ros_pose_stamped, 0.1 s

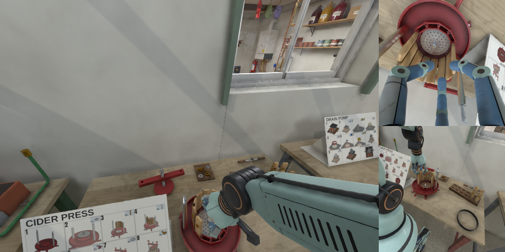R 277 72 210, 28 9 -96, -5 100 8, 32, tips 0 -24 147, 21 12 147, -20 12 146. Base. Camera 65 193 693, 85 -16 -50, -18 -98 0
pose: {position: {x: 0.2771, y: 0.0718, z: 0.2101}, orientation: {x: -0.021, y: 0.989, z: 0.042, w: 0.140}}
gripper: {position: 0.0319}
thumb: {thumb_x: 0.0000, thumb_y: -0.0240, thumb_z: 0.1466}
index: {index_x: 0.0208, index_y: 0.0122, index_z: 0.1465}
middle: {middle_x: -0.0204, middle_y: 0.0121, middle_z: 0.1464}
base: {forward: 0.0000, left: 0.0000, turn_left: 0.000}

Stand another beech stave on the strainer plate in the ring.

pose: {position: {x: 0.2700, y: 0.0291, z: 0.2270}, orientation: {x: 0.197, y: 0.971, z: 0.061, w: 0.116}}
gripper: {position: 0.0321}
thumb: {thumb_x: 0.0000, thumb_y: -0.0245, thumb_z: 0.1468}
index: {index_x: 0.0206, index_y: 0.0125, index_z: 0.1464}
middle: {middle_x: -0.0206, middle_y: 0.0121, middle_z: 0.1463}
base: {forward: -0.0001, left: 0.0002, turn_left: 0.000}
